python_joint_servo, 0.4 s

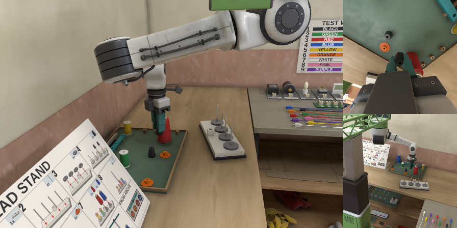R joints -20 79 108 101 -75 -75 -132, 685 -227 102, 0 0 -100, 74 -68 0, 23. Torso joints 559. Base. Camera 426 712 548, 20 -90 -38, -98 -20 -4
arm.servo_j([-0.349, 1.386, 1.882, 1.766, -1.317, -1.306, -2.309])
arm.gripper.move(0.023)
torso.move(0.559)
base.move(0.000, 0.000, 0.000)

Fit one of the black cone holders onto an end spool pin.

arm.servo_j([-0.268, 1.519, 1.767, 1.879, -1.459, -1.404, -2.189])
arm.gripper.move(0.000)
torso.move(0.558)
